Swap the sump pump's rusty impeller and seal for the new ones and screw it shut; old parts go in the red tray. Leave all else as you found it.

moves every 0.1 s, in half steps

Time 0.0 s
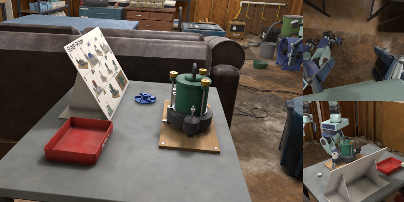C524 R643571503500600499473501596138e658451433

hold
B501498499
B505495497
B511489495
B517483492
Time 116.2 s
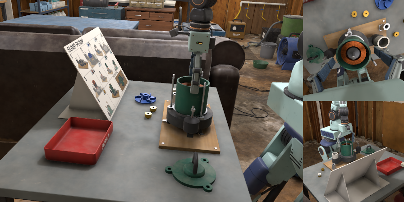C524 R538580476500600500509500600136e588447440

R500500500500500500462
hold
hold
hold
hold
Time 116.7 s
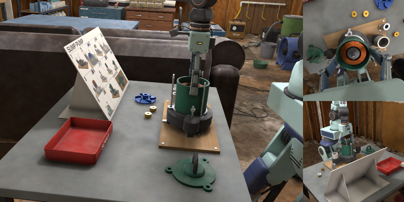C524 R538580476500600500509500600109e588447440

hold
hold
hold
hold
hold
R500478500
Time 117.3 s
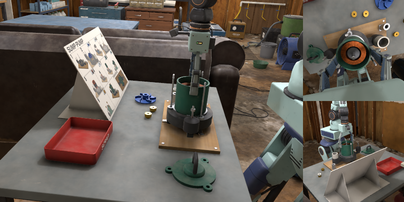C524 R538580476501600500509500600109e588447440

R500452500
R500432500
R500422500
R500418500
R500418500
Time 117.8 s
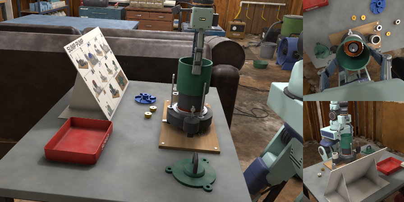C524 R538560476500600500509500600109e603444442

R500420500
R497422500
R489434497
R475448493
R448468491
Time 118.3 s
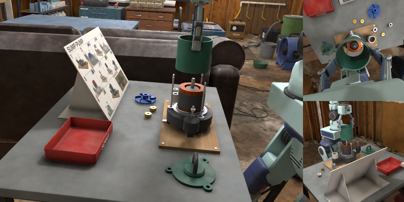C524 R534543475500600500509500600109e611443444

R426488487
R409500483
R402504481
R402510481
R400520483
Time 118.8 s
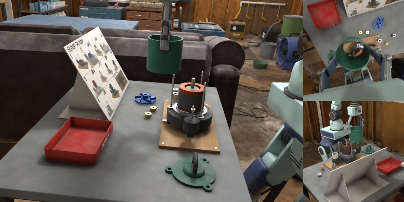C524 R509544470501600500509500600109e587448438

R412540483e413538476
R424562485
R448580491
R468592497
R486596499
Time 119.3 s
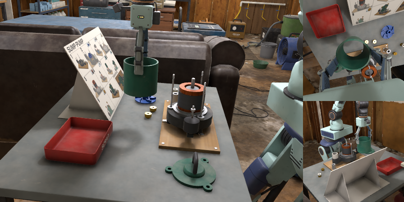C524 R493565467501600500509500600109e566458433

R499598499
R503602500
R501598501
R501588501
R503576500
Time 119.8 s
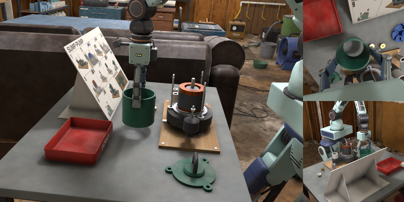C524 R493592467501600500509500600109e555467434

R503552500e476524497
R501528501
R500514500
R500508500501500501527
R500504500
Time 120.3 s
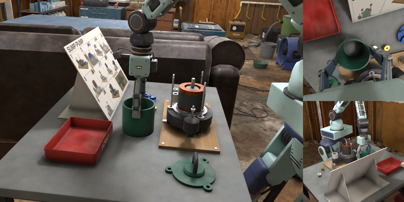C524 R493599467500600500509500600116e551471434

R501500499
hold
hold
hold
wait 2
R500480500
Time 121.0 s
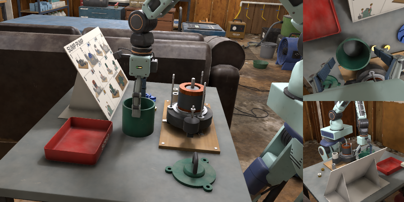C524 R493599467500600500509500600136e551471434

R501456501
R507424502
R515406502
R532400506
R550404511499500499460
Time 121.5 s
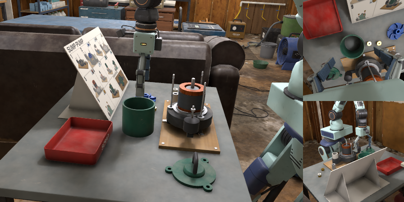C524 R497579468499600501509500600136e563461434

R570414515499500499460
R584430515499500499460
R594444517500500497460
R601454519500500497460
R601466519500500497460
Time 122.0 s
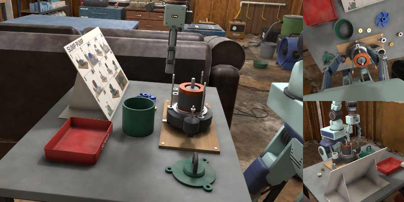C524 R519560472499600500509500600089e589447438

R593478518499502499460
R573504515499500499460
R553530511500500497500
R528544507
R511542503
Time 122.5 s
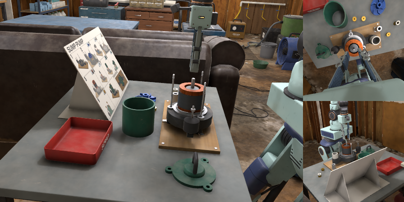C524 R537563476500600500509500600034e602444442

R503524500
R501508499
hold
hold
hold
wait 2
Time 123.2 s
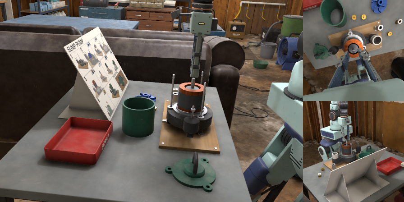C524 R537566476500600500509500600034e600444442

R500518500
R500536500
R500540500
R500534500
R500524500
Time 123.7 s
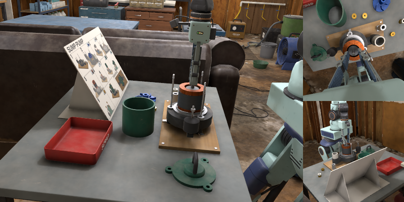C524 R537573476501600500509500600034e593446441

R500512500e488502492
R500504500
hold
hold
R500500500500500500472
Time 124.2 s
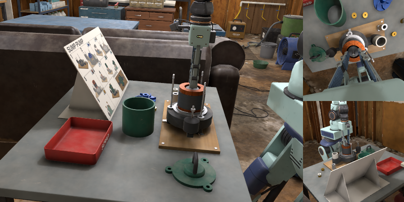C524 R537575476500600500509500600034e591446440

hold
hold
hold
hold
hold
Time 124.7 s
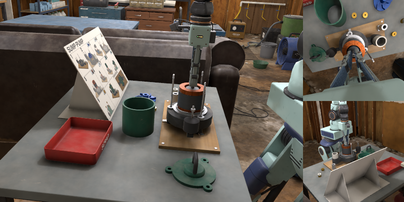C524 R537575476500600500509500600011e591446440

hold
hold
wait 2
R500468500
R500436500
R499412501
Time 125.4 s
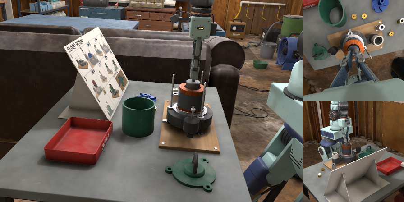C524 R537567476501600500509500600011e597445441

R500400500
R500396500
R500400503
R497418514
R494438529
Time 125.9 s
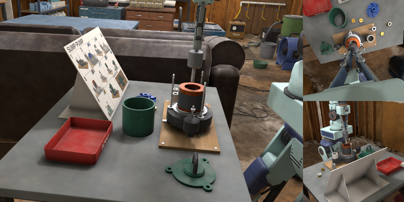C524 R537543478501600500509500600011e612443445

R489468559
R483488586
R481500604
R479504608
R481514607
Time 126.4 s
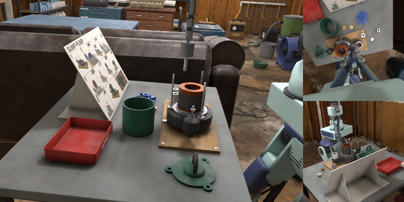C524 R532542502500600498509502600011e594446444

R483530603
R485556590
R488576567
R493590539e439534523
R496590517503500500500
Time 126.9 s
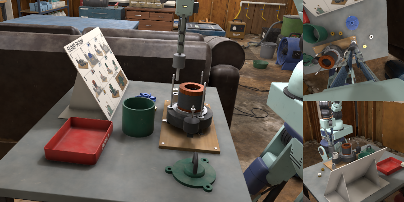C524 R528561521500600499509501600011e572455452

R500572503
R500548497
R501520499
hold
hold
hold
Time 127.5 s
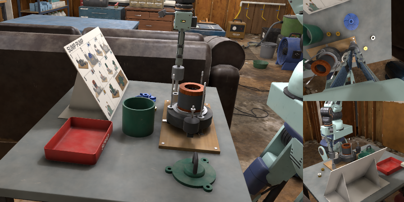C524 R528571521500600500509500600011e567459454

hold
hold
R500494497
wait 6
R501496499
R501500499
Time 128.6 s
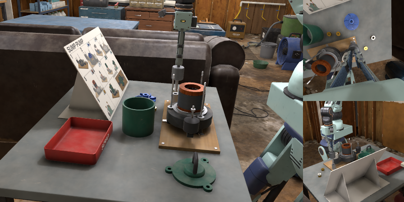C524 R528571521500600500509500600011e567459454

R501504499
R501506501
R501506501
R501508499
R501508499
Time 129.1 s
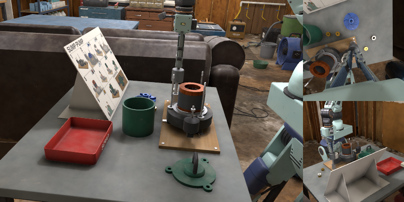C524 R529574521500600500509500600011e566460455

R500506500
R500506500
R500506500
R501506499
R500506500
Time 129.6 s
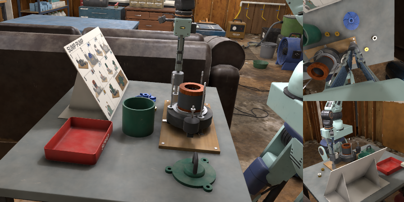C524 R529577521500600500509500600011e565461456

R500506500
R500506500
R501506499
R501506499
R501506499
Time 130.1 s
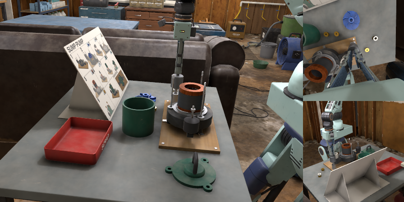C524 R529580521500600500509500600011e563462456

R500506500
R500506500
R500504500
hold
hold
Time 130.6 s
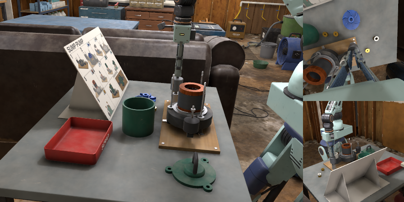C524 R529583521500600500509500600011e562463457

hold
R500500500500500500523
hold
hold
R501500499
hold
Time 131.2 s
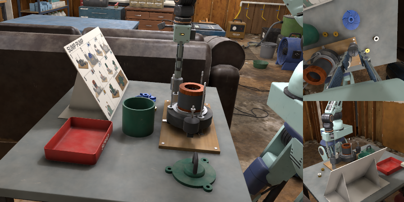C524 R529582521500600500509500600034e562463457

hold
R500486500
R500456500
R502432496
R503430486
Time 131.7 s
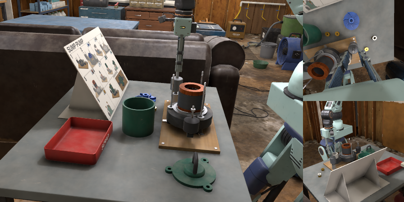C524 R529574521500600500509500600034e566459455

R507448469500500500540e533474468
R510472445500500500540
R512494424500500500540
R515508413500500500540
R516516404499500499540
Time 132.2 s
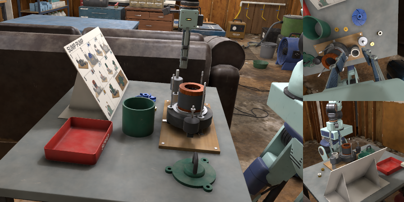C524 R532568505499600501509500600071e578452445

R517520400499500499540
R517520403499500499531
R517518409
R515514424
R510510442
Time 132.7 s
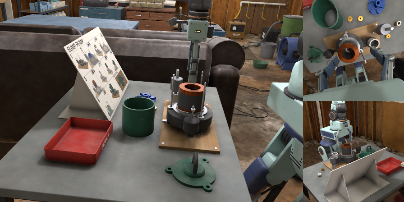C524 R536573480500600501509499600116e590447439

R504506466
R502504487
hold
hold
R500498500
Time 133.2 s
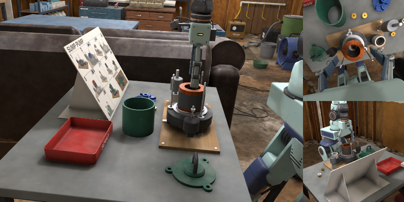C524 R537574476500600500509500600116e592446438

hold
hold
hold
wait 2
R500522500
R500544500
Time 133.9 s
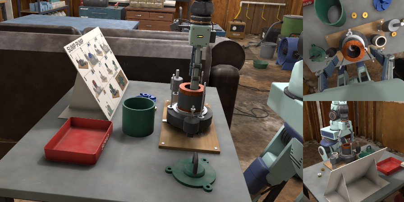C524 R538577476501600500509500600116e591446438

R500548500
R500540500e464514493
R501528499e475510493
R500514500
R500504500
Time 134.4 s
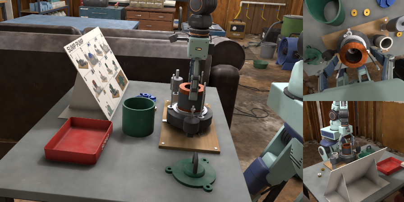C524 R537584476501600500509500600116e582450437

hold
hold
R500500500500500500464
hold
hold
hold
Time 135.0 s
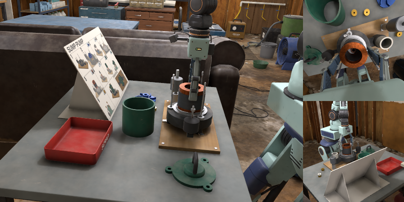C524 R538585476500600500509500600095e582450437

hold
hold
hold
hold
hold
hold
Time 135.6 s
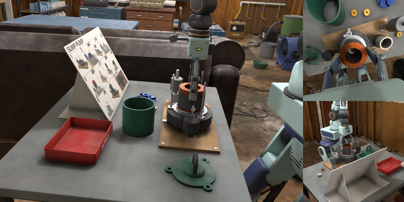C524 R538585476500600500509500600091e582450437

R500484500
R500466500
R499442501
R499426501500500503500
R499400499
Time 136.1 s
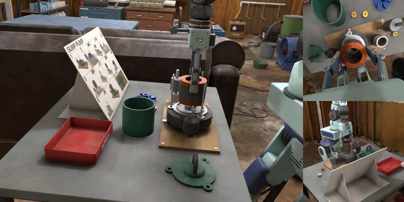C524 R538576476501600500509500600091e590447438

R499386501
R496384504
R487390509
R469406517
R451426526
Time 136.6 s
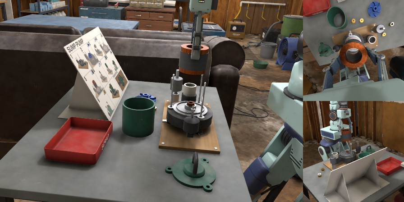C524 R534548478500600500509500600091e607443443

R432458538
R419484547
R413506553
R411518551
R413522550
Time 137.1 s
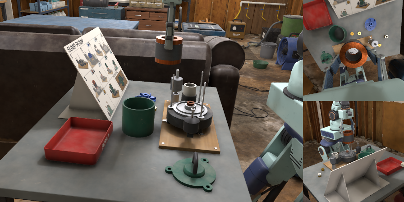C524 R513548490501600499509501600091e578451438

R416524550
R417530549
R424542545e418562523
R436558537e428562522
R451570529504500502500e444556524
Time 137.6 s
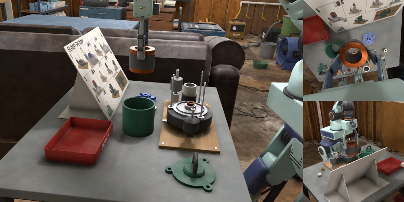C524 R492562502501600499509501600091e554468445

R468580518e457546521
R483584511e464540514
R493588504
R499588501
R501580499
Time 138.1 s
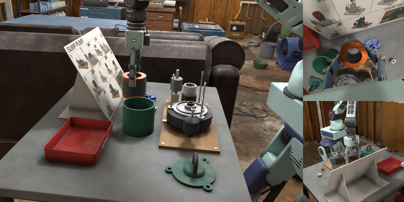C524 R486589505501600500509500600090e543481449

R503566500
R503540500
R501520499
R500502500
R501506499500500500525
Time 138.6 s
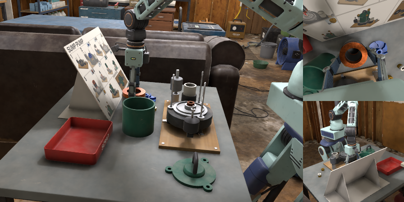C524 R487603505500600500509500600090e539487451

R501502499
R501500499
R503504497500500500500
hold
R501502499
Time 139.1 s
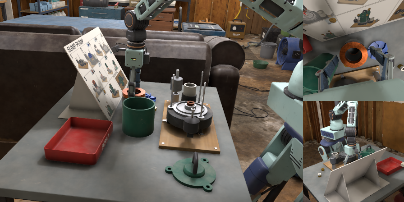C524 R487603505500600500509500600116e539487452

R500500500
hold
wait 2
R500474500
R501444499
R501414499e522462483
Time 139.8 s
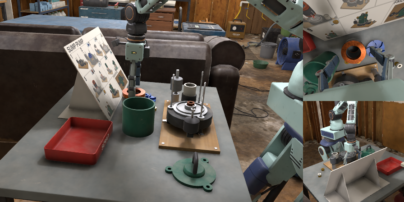C524 R487595505500600500509500600116e541484451

R504400496e528458480
R515396489e538448479
R533396483500500500460
R554412470499500499460
R568430459499500499460
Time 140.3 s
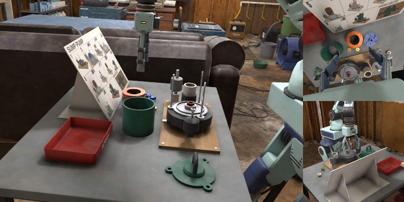C524 R496569500499600500509500600105e553469444

R581452453500500497460
R592466446500500497460
R593476445499500499460
R596484445499500499469
R597496444
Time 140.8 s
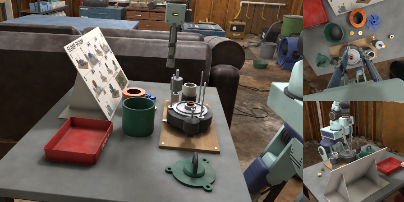C524 R520561485499600500509500600040e579451437

R590512448
R577540454
R558566466e514496495
R535586479e465510486
R517590489e436522486
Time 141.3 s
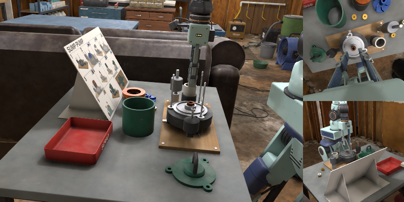C524 R537577476500600500509500600040e590447436

R506576497
R503552500
R500524500
hold
hold
hold
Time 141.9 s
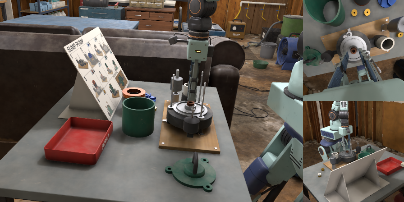C524 R537586476500600500509500600040e579451435

hold
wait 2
R503520500
R504540499
R501534499
R500516500
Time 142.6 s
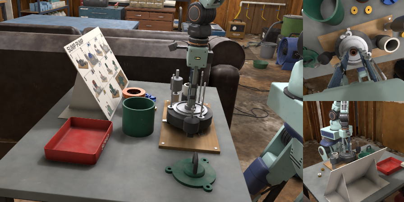C524 R537592476500600500509500600040e575453436

hold
hold
R500500500
R500500500500500500476
hold
